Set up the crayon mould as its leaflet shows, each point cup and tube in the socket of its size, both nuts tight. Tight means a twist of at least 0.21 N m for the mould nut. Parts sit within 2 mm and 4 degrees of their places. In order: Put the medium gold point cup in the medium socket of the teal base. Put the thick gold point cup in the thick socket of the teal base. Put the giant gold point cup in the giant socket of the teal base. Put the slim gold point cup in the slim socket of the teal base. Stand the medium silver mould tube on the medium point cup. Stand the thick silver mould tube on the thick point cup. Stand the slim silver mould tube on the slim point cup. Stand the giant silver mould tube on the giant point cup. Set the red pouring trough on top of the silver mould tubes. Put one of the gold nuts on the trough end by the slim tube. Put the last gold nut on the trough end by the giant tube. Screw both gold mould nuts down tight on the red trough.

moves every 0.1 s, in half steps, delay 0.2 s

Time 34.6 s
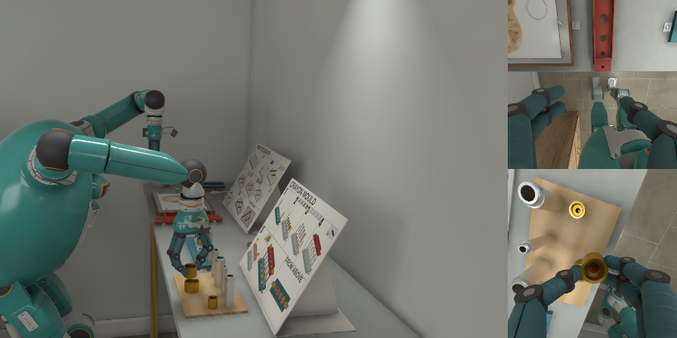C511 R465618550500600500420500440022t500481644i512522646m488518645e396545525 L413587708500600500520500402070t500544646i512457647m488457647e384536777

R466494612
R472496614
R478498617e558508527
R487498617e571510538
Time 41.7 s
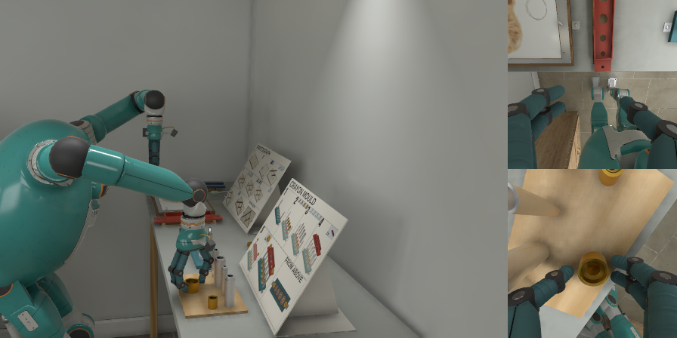C511 R466633557499600500431500428046t500468645i512531646m488531646e402549526 L413587708500600500520500402070t500544646i512457647m488457647e384536777

Rt500501500i500498500m500498500
Rt500499500i500496500m500496500
Rt500499501i500496501m500496501
Ri500496500m500496500
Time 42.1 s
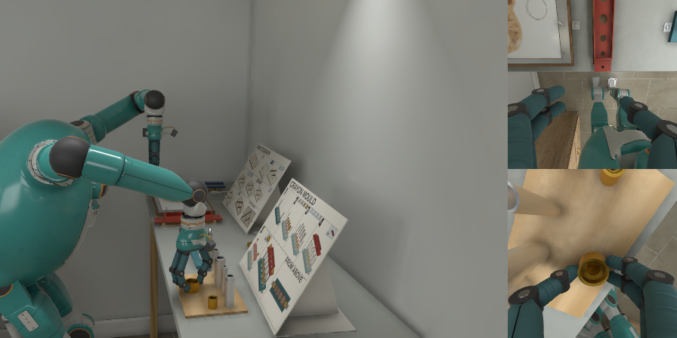C511 R466633557499600500432500427034t500473645i512525646m488525646e402549526 L413587708500600500520500402070t500544646i512457647m488457647e384536777

Rt500508498i500495498m500496498
Rt500520493i500488495m500488495
Rt500529487i500480492m500481492
Ri500480492m500480492
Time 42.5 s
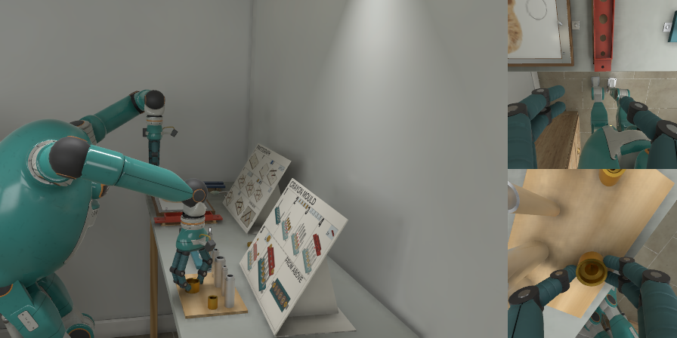C511 R466633557499600500432500427030t500474645i512522646m488521646e402549526 L413587708500600500520500402070t500544646i512457647m488457647e384536777

Rt500528488i500478492m500479492
Rt500527488
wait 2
R500480500
R499460503
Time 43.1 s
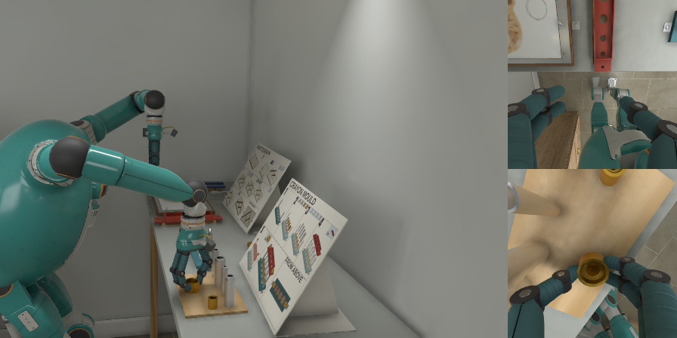C511 R466634557499600500432500427027t500477644i512521646m488521646e402549526 L413587708500600500520500402070t500544646i512457647m488457647e384536777

R494440515
R487430530
R476434557
R468446582
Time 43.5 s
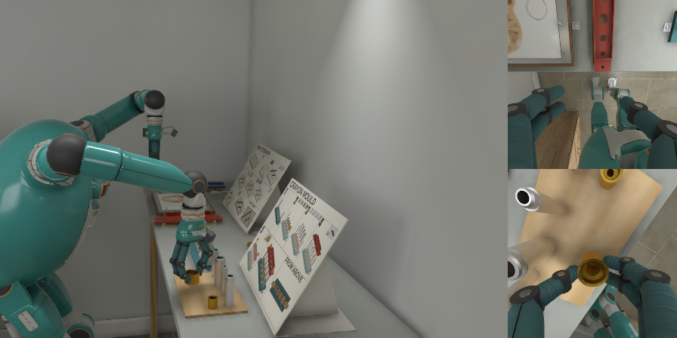C511 R465626559500600500432500427027t500477644i512521646m488521646e401547526 L413587708500600500520500402070t500544646i512457647m488457647e384536777

R465460602
R466472612e543498524
R480478616
R502478615
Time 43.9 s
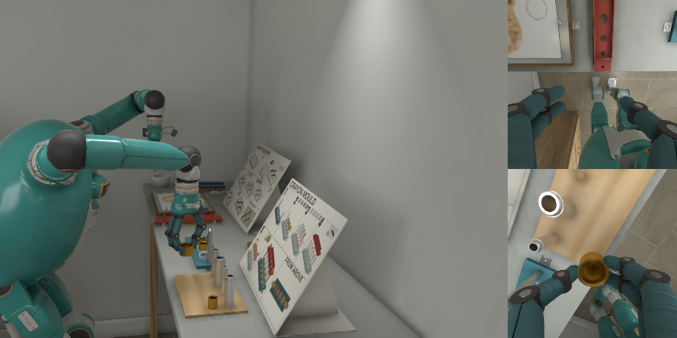C511 R459614575500600500432500427027t500477644i512521646m488521646e402546527 L413587708500600500520500402070t500544646i512457647m488457647e384536777

R528486604
R548492590
R550512573
R544534558e550514550
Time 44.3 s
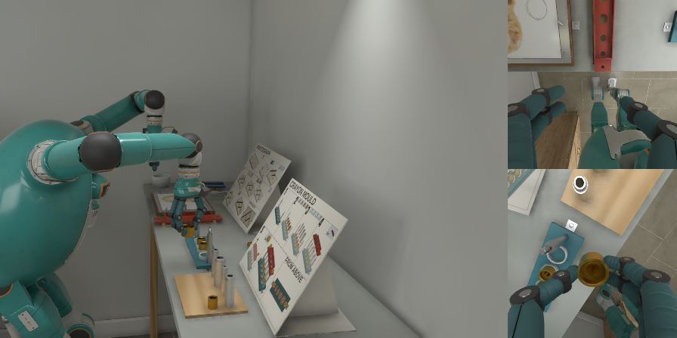C511 R459610600500600500432499427027t500477644i512521646m488521646e418547537 L413587708500600500520500402070t500544646i512457647m488457647e384536777

R532558537
R523572524
R510568510
R504546503
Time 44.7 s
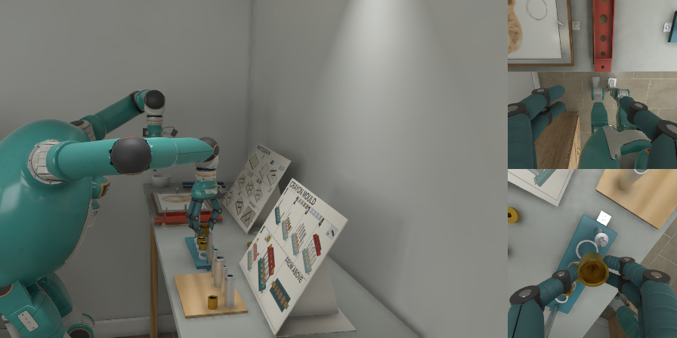C511 R469616613499600500432499427027t500477644i512521646m488521646e431551549 L413587708500600500520500402070t500544646i512457647m488457647e384535777

R500522500
R500506500
hold
hold
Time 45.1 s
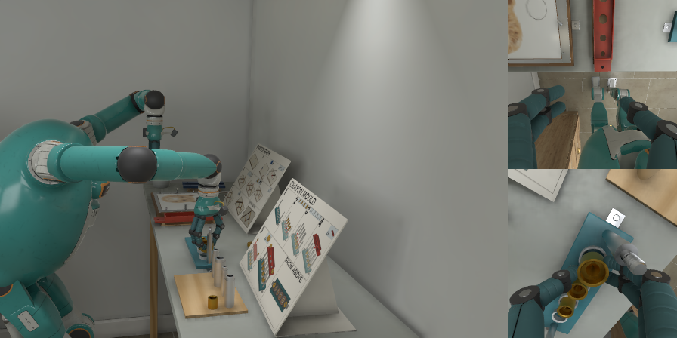C511 R470627614500600500432500427027t500477644i512521646m488521646e433556550 L413587708500600500520500402070t500544646i512457647m488457647e384536777

R498500501
R498504501
R498508501
R497510499
R500508500
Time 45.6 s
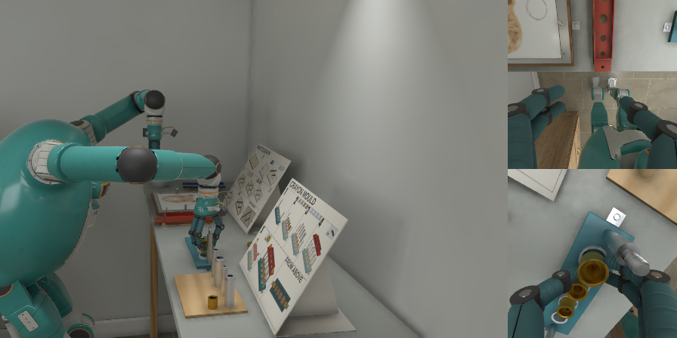C511 R470628614500600500432500427027t500477644i512521646m488521646e433557550 L413587708500600500520500402070t500544646i512457647m488457647e384536777

R500508500
R500510500
R500510500
R500510500
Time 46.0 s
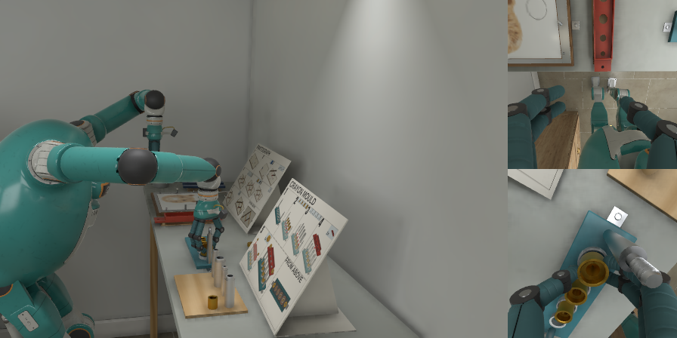C511 R470630614500600500432500427027t500477644i512521646m488521646e433558550 L413587708500600500520500402070t500544646i512457647m488457647e384536777

R500510500
R500506500
R500504500
hold
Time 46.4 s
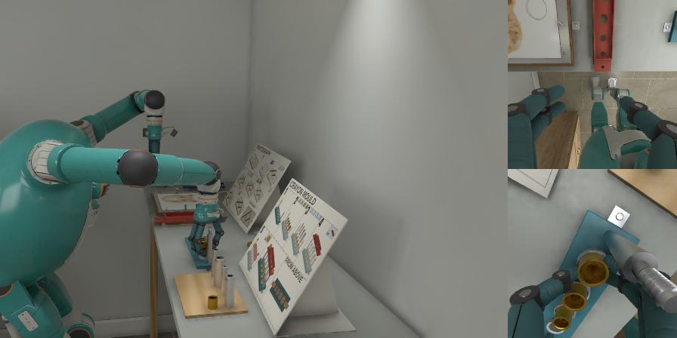C511 R470632614500600500432500427027t500477644i512521646m488521646e433559551 L413587708500600500520500402070t500544646i512457647m488457647e384536777

hold
Rt500514496i500488497m500489497
Rt500501500i500499500m500499500
R500502500t500499500i500501500m500501500
R500500500t500498500i500503500m500503500
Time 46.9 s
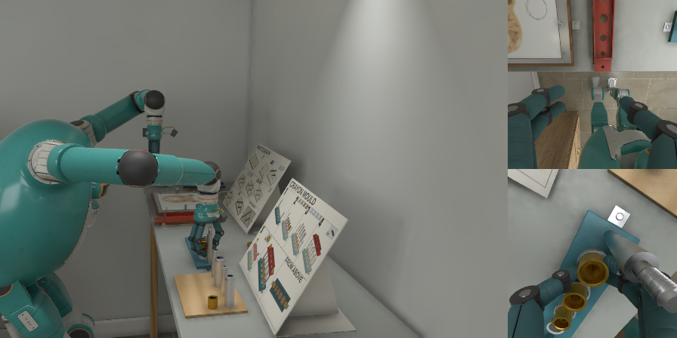C511 R470632614500600500432500427028t500476645i512521646m488521646e434559551 L413587708500600500520500402070t500544646i512457647m488457647e384536777

Rt500497500i500504500m500504500
R500496500t500494500i500508500m500508500
R500480500t500494500
R500462500t500503501i500498501m500498501
R498438497500498500500t500508499i500494499m500494499
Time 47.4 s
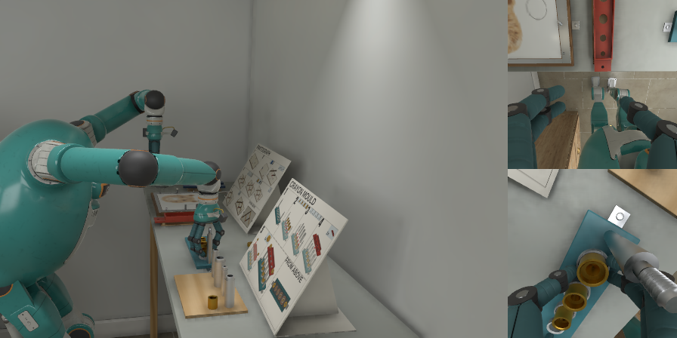C511 R470632614500600500432500427038t500471645i512527646m488526646e433559551 L413587708500600500520500402070t500544646i512457647m488457647e384536777

R496416493500494500500t500502500i500498500m500498500
R490408483500494500500t500504499i500497499m500497499
R484412472501494502500t500513496i500489498m500490498e473460476
R478432457501494502500t500503500i500498500m500498500e462464469
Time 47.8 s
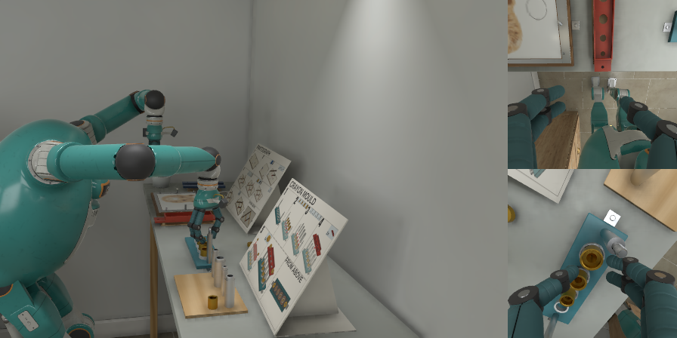C511 R470619614500600500433500426034t500474645i512525646m488525646e432554549 L413587708500600500520500402070t500544646i512457647m488457647e384536777

R472456442500494500500t500510497i500492498m500492498
R468484426498494501500t500493503i500504502m500504502
R472502413500492500500
R484516401500492500500
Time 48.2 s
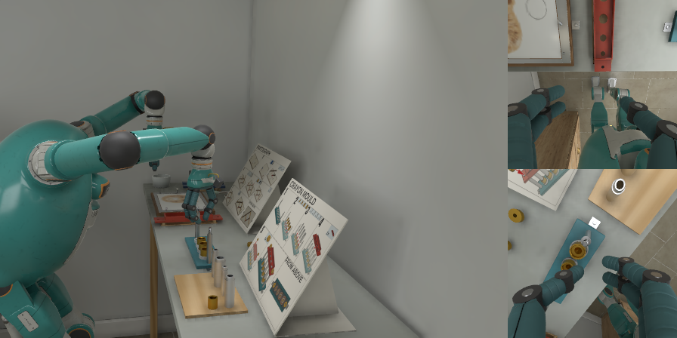C511 R465604604500600500437500423021t500481643i512520645m488520645e423547542 L413588708500600500520500402070t500544646i512457647m488457647e384536777

R500520393498492501500
R518522389498492501500t500499500i500501500m500501500
R531522387500492500500
R541522388500492500500
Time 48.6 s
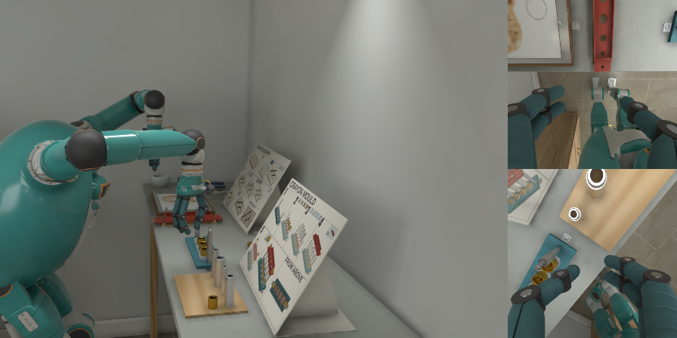C511 R461606583500600500441500419031t500475646i512523647m488523647e408546531 L413587708500600500520500402070t500544646i512457647m488457647e384536777

R547522391500492500500
R550524392497492499500
R552526396497490499500
R547530408499492498500
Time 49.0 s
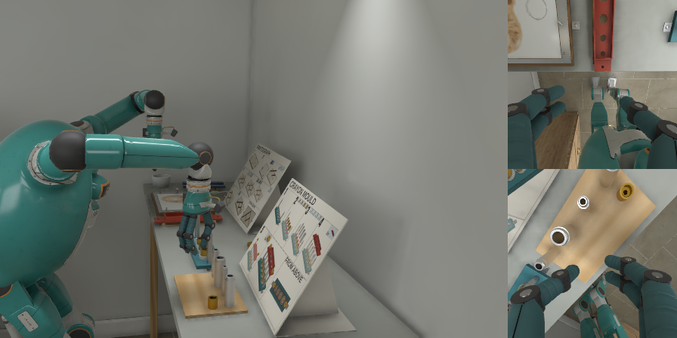C511 R470611559499600501446500416032t500475646i512524647m488524647e402546527 L413587708500600500520500402070t500544646i512457647m488457647e384536777

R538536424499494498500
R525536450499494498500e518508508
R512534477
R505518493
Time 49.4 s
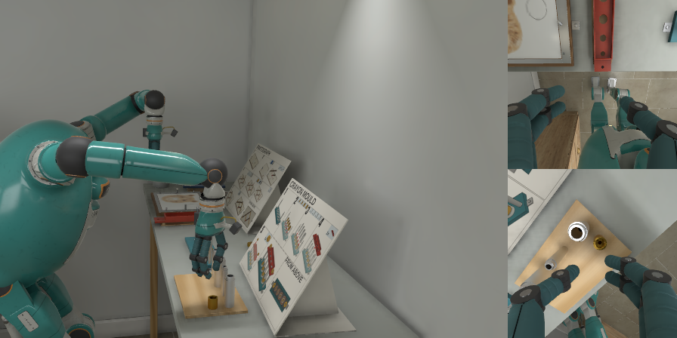C511 R480618538499600500451500413032t500475646i512524647m488524647e406549528 L413587708500600500520500402070t500544646i512457647m488457647e384536777

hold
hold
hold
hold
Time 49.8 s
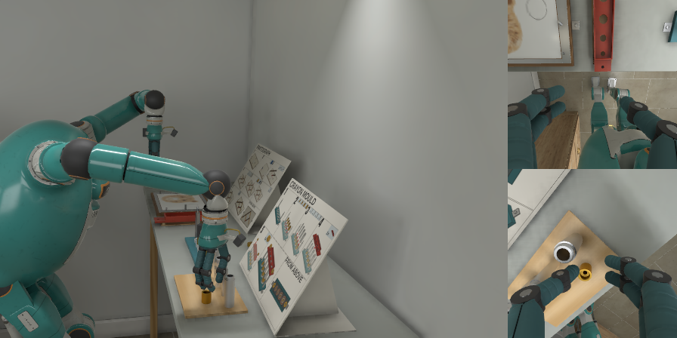C511 R481623535500600500452500412032t500475646i512524647m488524647e408550529 L413587708500600500520500402070t500544646i512457647m488457647e384536777

R497486504500502500500
R494472510500506500500
R484470525500510500500
R472480541500514500500
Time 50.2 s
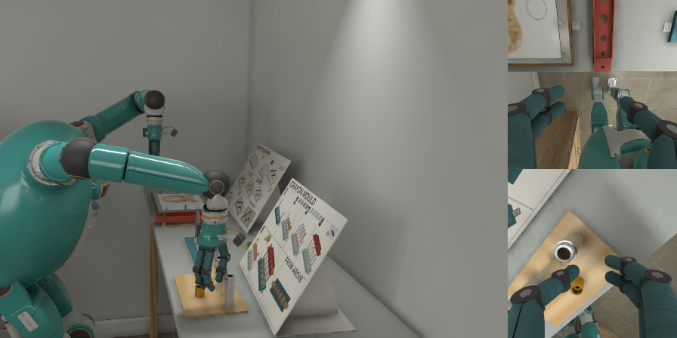C511 R481622535500600500452500412032t500475646i512524647m488524647e407550529 L413587708500600500520500402070t500544646i512457647m488457647e384536777

R467500548500516500500
R469518547501514502500
R481528531501512502500
R492530514500510500500
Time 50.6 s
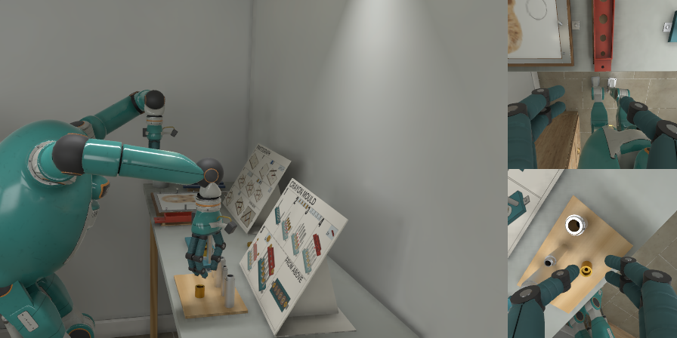C511 R476618543500600500444500417032t500475646i512524647m488524647e403547527 L413587708500600500520500402070t500544646i512457647m488457647e384536777

R496520505
hold
R500500500
hold
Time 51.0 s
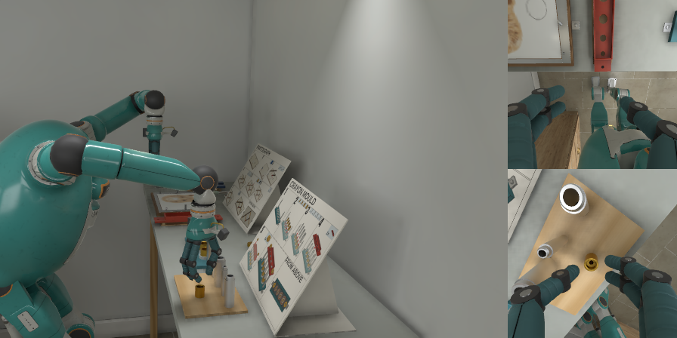C511 R473623547500600500438500421032t500475646i512524647m488524647e403548527 L413587708500600500520500402070t500544646i512457647m488457647e384536777

R500502500
R497510504
R496520509
R494532510
R494540510
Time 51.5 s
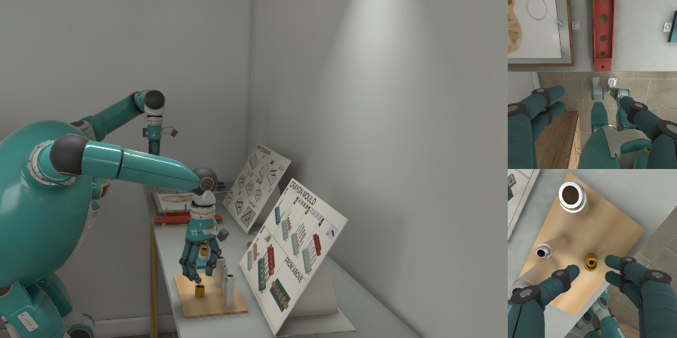C511 R473624548500600500438500421032t500475646i512524647m488524647e403548527 L413587708500600500520500402070t500544646i512457647m488457647e384536777

R497538506
R501530502
R502516499
hold
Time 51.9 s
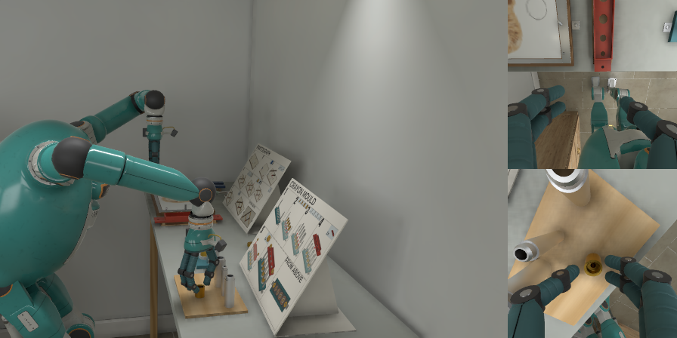C511 R472632550500600500438500421032t500475646i512524647m488524647e404550527 L413587708500600500520500402070t500544646i512457647m488457647e384536777

hold
Rt500505500i500495500m500496500
Rt500512500i500489500m500488500
Rt500507498i500494499m500494499
Rt500502500i500497500m500497500
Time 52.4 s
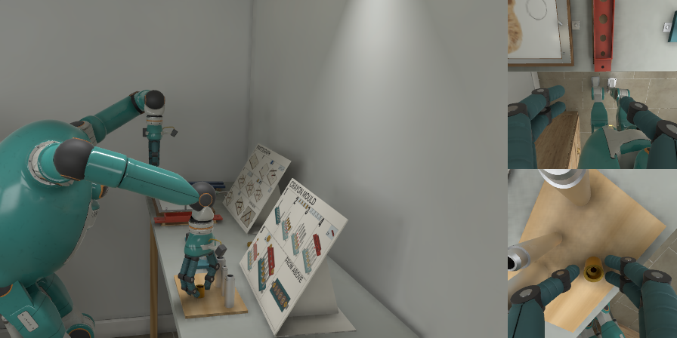C511 R472634550500600500438500421030t500476646i512523647m488523647e404550527 L413587708500600500520500402070t500544646i512457647m488457647e384536777

Rt500504499i500496499m500497499
Rt500515495i500488496m500488496
Rt500525488i500480492m500481492
Rt500528485i500477490m500478490
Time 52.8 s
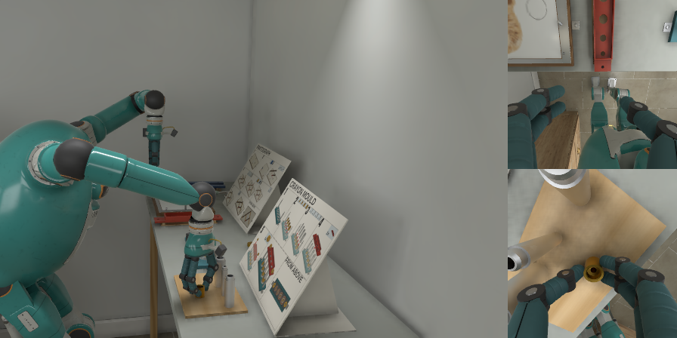C511 R472634550500600500438500421018t500482645i512517647m488517647e404550527 L413587708500600500520500402070t500544646i512457647m488457647e384536777

Ri500477489
Ri500476489
hold
hold
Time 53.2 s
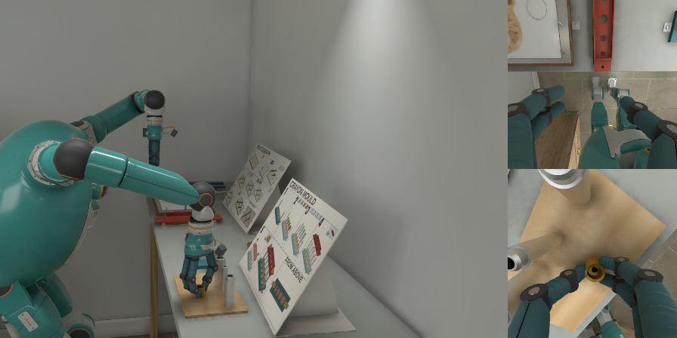C511 R472634550500600500438500421012t500486644i512516647m488513646e404550527 L413587708500600500520500402070t500544646i512457647m488457647e384536777

R498482501
R497462504
R491442512500504500500
R480434522501506502500
R464444543500508500500
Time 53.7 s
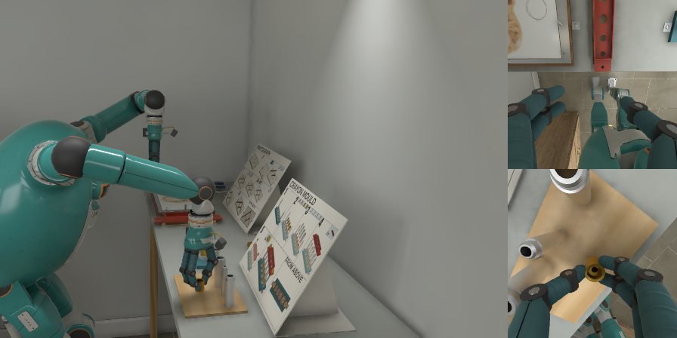C511 R471628550500600500438500422012t500486644i512516647m488513646e403549527 L413587708500600500520500402070t500544646i512457647m488457647e384536777

R451462564500508500500
R444478584501510502500
R444490597501510502500
R458496610500510500500
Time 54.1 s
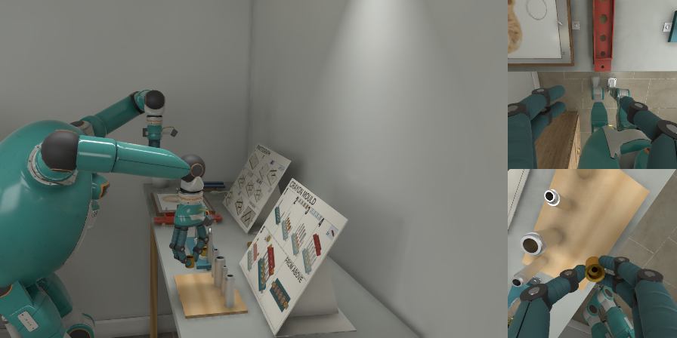C511 R463617561500600500433500426012t500486644i512516647m488513646e398546526 L413587708500600500520500402070t500544646i512457647m488457647e384536777

R475496619500510500500e558508527
R488498623501510502500
R498496625501512502500
R505498625501512502500
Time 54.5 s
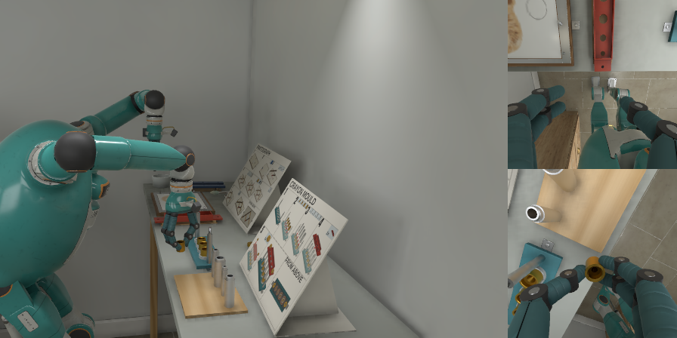C511 R455616586500600500428500431012t500486644i512516647m488513646e405546528 L413587708500600500520500402070t500544646i512457647m488457647e384536777

R512496624501512502500
R513496623503512501500e585512588
R513498623502510499500e576504595
R515506622500510500500
